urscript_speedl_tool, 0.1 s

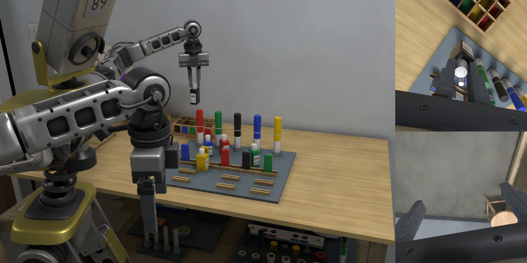R -86 397 629, 0 100 0, 6 0 100, 110. L -28 457 1574, 0 100 -1, 100 0 6, 18. Base. Camera 1524, -1 38 92, 100 4 0

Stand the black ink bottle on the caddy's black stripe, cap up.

speedl(in_tool([0.000, 0.000, 0.000, 0.00, 0.00, 0.00]), a=5) # right
rq_move(0) # right
speedl(in_tool([0.183, -0.102, 0.087, -0.05, -0.01, -0.30]), a=5) # left
rq_move(232) # left
set_base([0.000, 0.000, 0.00])
